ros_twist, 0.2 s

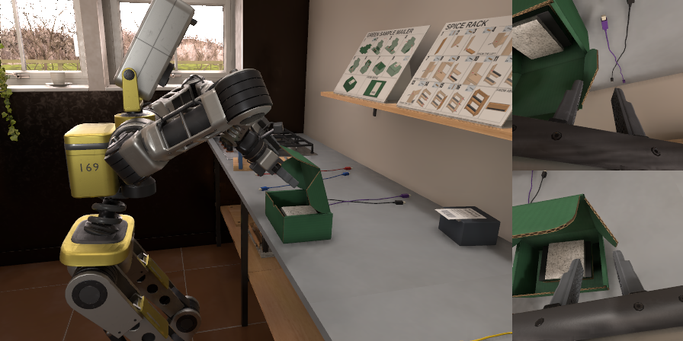R 442 -99 189, 74 3 -68, 8 -100 4, 41. L 467 150 216, 67 -11 -73, 43 87 26, 39. Base. Camera 141 -1064 511, 20 94 -28, 98 -21 1

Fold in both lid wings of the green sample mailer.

right_twist: {linear: {x: 0.017, y: 0.003, z: 0.023}, angular: {x: -0.02, y: -0.01, z: 0.06}}
right_gripper: {position: 0.041}
left_twist: {linear: {x: -0.063, y: -0.140, z: -0.073}, angular: {x: -0.83, y: -0.20, z: 1.20}}
left_gripper: {position: 0.039}
cmd_vel: {linear: {x: 0.000, y: 0.000}, angular: {z: 0.00}}
